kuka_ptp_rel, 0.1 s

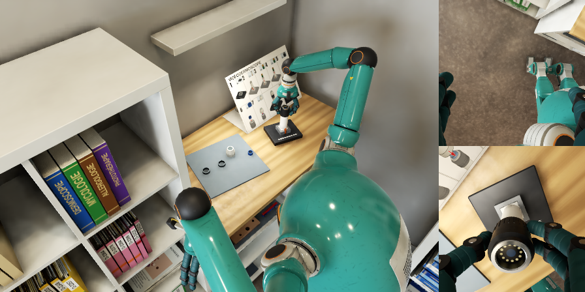R joints 41 143 -41 108 138 -61 145, 356 -515 146, 1 1 -100, -89 -45 -1, 37, tips 0 -29 146, 12 25 147, -12 25 147. L joints 73 137 -7 117 -34 106 -55, 265 339 345, 1 -1 -100, 0 -100 1, 126, tips 0 75 145, 12 -74 147, -12 -74 147. Torso joints 381. Base. Camera 11 621 1120, 38 -59 -71, -88 -48 -6

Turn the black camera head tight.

R: PTP_REL {A1 0.14, A2 -0.09, A3 -0.05, A4 0.00, A5 -0.12, A6 -0.08, A7 -0.29}
R: GRIP(34.2)
R: SET_thumb({thumb_x 0.0, thumb_y -0.6, thumb_z 1.1})
R: SET_middle({middle_x 0.0, middle_y 1.1, middle_z 0.4})
